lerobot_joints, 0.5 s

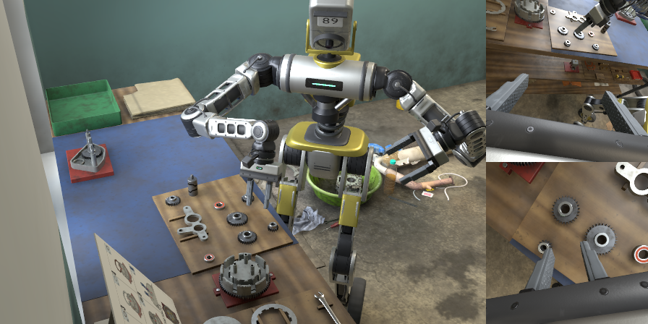R joints 70 31 -69 105 -124 97 66, 491 -108 937, 34 -1 -94, -2 -100 0, 40. L joints 23 54 10 113 -72 93 -26, 397 256 1070, 24 -78 -57, -91 -39 16, 110. Torso joints 399. Base. Camera 1705 242 1864, -81 -26 -53, -30 95 -2
{"right_j1.pos": 69.6, "right_j2.pos": 31.3, "right_j3.pos": -68.6, "right_j4.pos": 105.1, "right_j5.pos": -123.5, "right_j6.pos": 96.7, "right_j7.pos": 66.3, "right_grip.pos": 36, "left_j1.pos": 22.7, "left_j2.pos": 53.7, "left_j3.pos": 10.3, "left_j4.pos": 112.5, "left_j5.pos": -71.9, "left_j6.pos": 93.3, "left_j7.pos": -26.3, "left_grip.pos": 100, "t1.pos": 398.7, "forward.pos": 0.0, "left.pos": 0.0, "turn_left.pos": 0.0}

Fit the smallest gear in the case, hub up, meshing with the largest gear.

{"right_j1.pos": 69.6, "right_j2.pos": 23.1, "right_j3.pos": -71.5, "right_j4.pos": 97.6, "right_j5.pos": -126.2, "right_j6.pos": 93.5, "right_j7.pos": 63.7, "right_grip.pos": 36, "left_j1.pos": 22.6, "left_j2.pos": 53.7, "left_j3.pos": 10.3, "left_j4.pos": 112.5, "left_j5.pos": -71.9, "left_j6.pos": 93.3, "left_j7.pos": -26.3, "left_grip.pos": 100, "t1.pos": 398.7, "forward.pos": 0.0, "left.pos": 0.0, "turn_left.pos": 0.0}
